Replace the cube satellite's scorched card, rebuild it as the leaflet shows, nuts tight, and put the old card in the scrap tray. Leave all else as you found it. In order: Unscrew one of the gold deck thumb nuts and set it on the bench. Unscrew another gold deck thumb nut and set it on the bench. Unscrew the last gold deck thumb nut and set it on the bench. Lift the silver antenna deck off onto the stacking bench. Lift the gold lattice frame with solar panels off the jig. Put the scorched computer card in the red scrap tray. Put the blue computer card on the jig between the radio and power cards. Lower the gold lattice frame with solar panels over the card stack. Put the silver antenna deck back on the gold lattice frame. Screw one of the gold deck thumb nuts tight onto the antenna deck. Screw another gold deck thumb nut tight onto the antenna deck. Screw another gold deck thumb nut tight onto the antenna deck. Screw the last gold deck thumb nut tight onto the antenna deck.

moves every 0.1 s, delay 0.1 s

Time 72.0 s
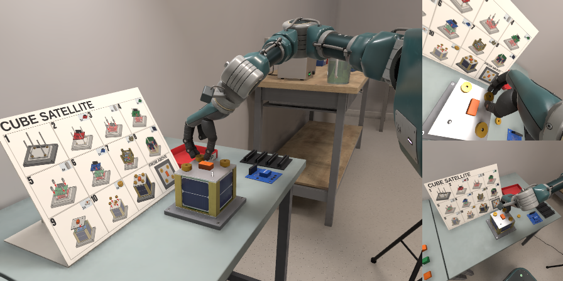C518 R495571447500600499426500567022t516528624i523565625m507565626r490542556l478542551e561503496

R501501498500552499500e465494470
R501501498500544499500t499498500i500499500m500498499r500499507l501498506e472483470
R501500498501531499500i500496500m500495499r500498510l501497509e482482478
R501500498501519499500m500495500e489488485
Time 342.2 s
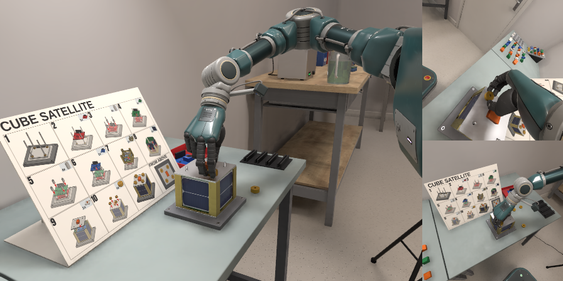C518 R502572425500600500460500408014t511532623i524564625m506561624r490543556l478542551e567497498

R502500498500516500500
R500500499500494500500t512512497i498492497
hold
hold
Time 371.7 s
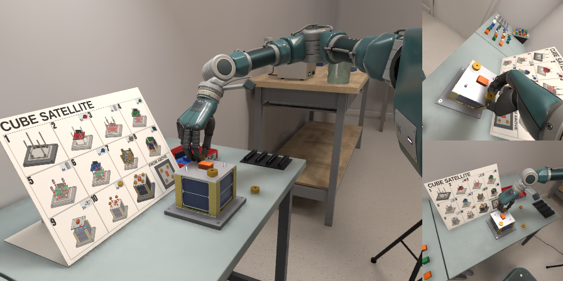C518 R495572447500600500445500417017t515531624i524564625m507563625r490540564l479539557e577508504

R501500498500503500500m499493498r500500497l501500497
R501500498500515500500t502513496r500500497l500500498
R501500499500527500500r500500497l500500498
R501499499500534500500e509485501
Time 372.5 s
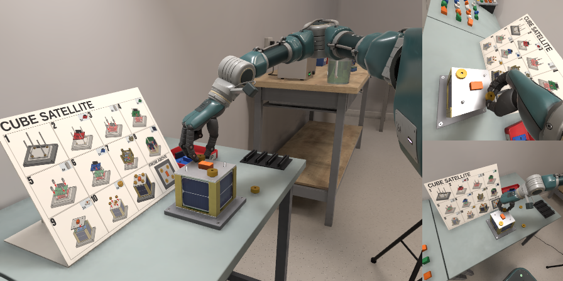C518 R495572447500600500407500464016t514531624i523564625m506563625r491541557l479540552e581504505

R501500498500543500500
R501500498500548499500
R500500497500552499500r500502499e460499483
R500500497501554499500
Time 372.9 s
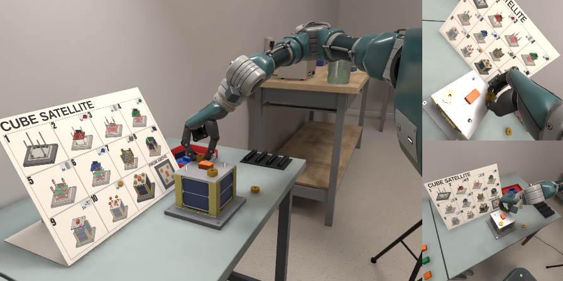C518 R495572447500600500403500526016t515532624i523564625m506562625r490542556l478541551e575506503

R500499497501555500500e452498473
R500499498501555500500
R500499498501552499500e460501471
R500499497500546499500e467499473
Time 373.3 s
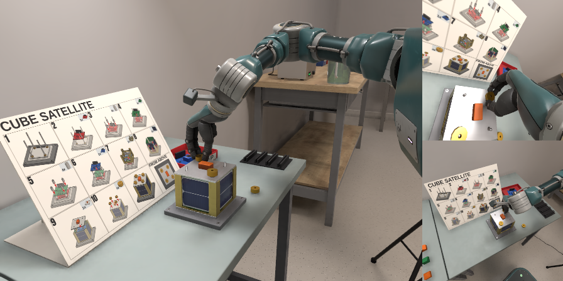C518 R495572447499600500447499585017t514531624i523563625m506562625r490543556l478541551e557505494

R501499497500527499500t501507498i500496499m500497499e481491482
R501499498500498499500t500501500i500499500m500499500
R501498499500472499500t501499500i500501500m500500499e518491514
R502498499500456499500t501498500i500502500m500501500
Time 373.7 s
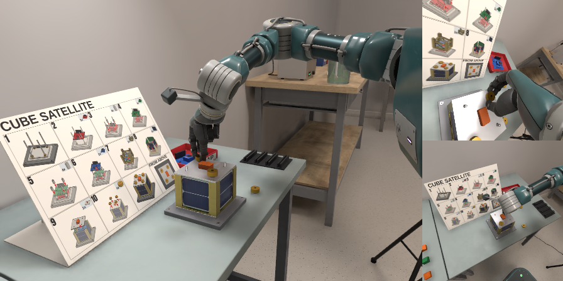C518 R494572446500600500467500594018t514530624i524564625m506563625r490543556l478541551e549503487

R502498499500450500500t500498500m500502500e539497528
R501498499500449500500
R501498500500449500500e545503526
R501499500500449500500
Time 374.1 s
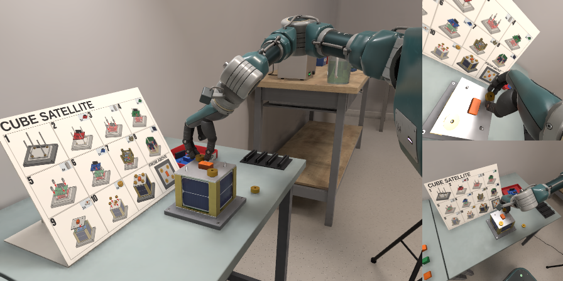C518 R495571446501600500414500552022t514528624i524566625m506565625r490543556l478541551e563502497

R501499500500451501500m500501500r500499502l500499502e540503518
R501500500499454501500t500499500l501498503
R501500500499458500500e522495507
R500500500499461500500r500500502l500500502
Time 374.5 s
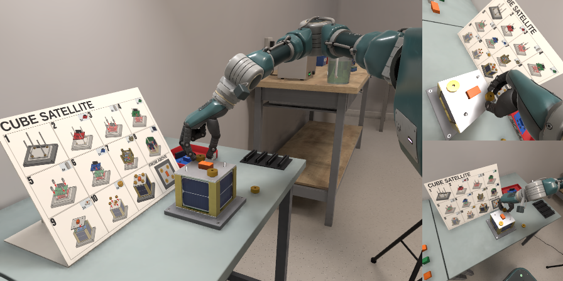C518 R495571447500600501401501487023t514528624i524566625m506566625r490542558l479540553e578503504

R499498500499464501500l500500501
R499499500500465501500r500499502l500500501
R500501499500464500500t501500500r500498503l500500502
R500502499500465500500t501502500i500497500m501497500r500498506l501499505
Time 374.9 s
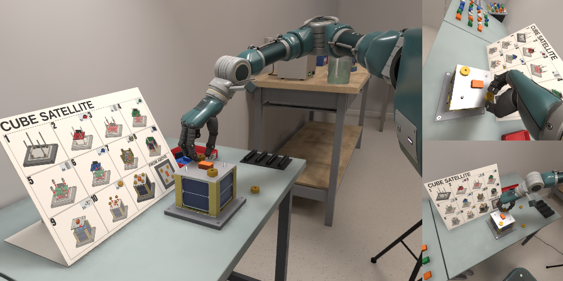C518 R495571447500600501420500440024t514527624i524566625m506567625r490541560l478540555e581502505

R500502498500473500500t501504500i500495500m501495500
R501501498500485500500i500495500m500495500
R502500499500505500500t500499500i500499500m500499500e502495500
R502500499500523500500t500506499i499498499m500498499l500501499e510487502
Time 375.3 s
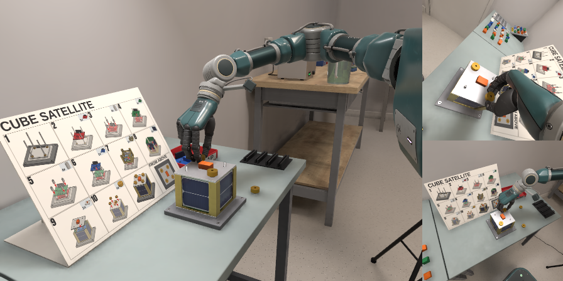C518 R495572447500600500442500418019t515529624i524563626m506563626r490540566l479538559e578506504

R502500499500533500500t501511497i499496498m500495497r500500497l500500498
R502500499500535500500t501513496i499493497m499492496l501500497e507492501
R501500499500535500500i499493498r500500497l501500497
R501500499500536500500t501511497m500491497r500500497
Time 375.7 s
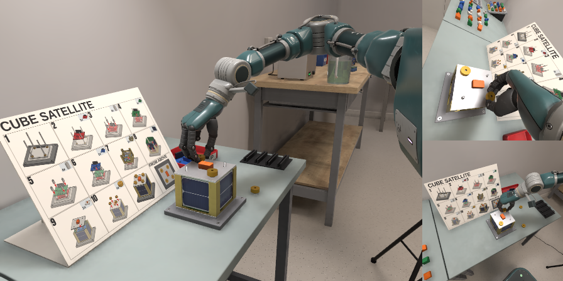C518 R495572447501600500413501451016t515532624i524562625m506564625r490540563l479539557e581501505

R501499498500538500500i498493498r500500497l500500498
R501499498500540500500i498492498r500500497l500500498
R501499498500545500500t502511497r500500497l500501498
R501499498501551500500e463495483
